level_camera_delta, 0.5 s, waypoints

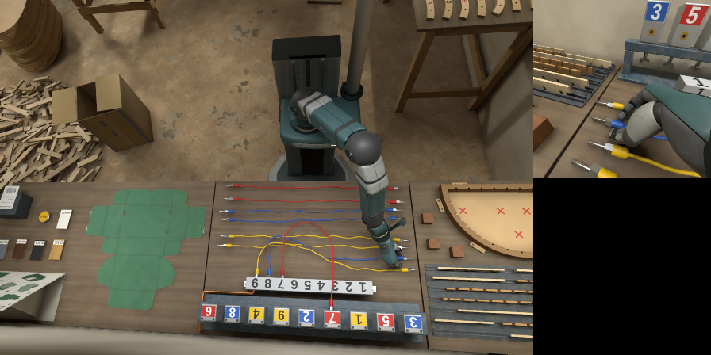R 330 1373 194, 56 83 -6, -14 3 -99, 12, tips 15 28 124, 15 66 125, 7 43 74. Base. Camera 1388, -13 92 37, 99 14 0

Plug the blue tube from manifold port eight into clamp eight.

R500507501500500500488t501517495i502484495m500500497 B500500500
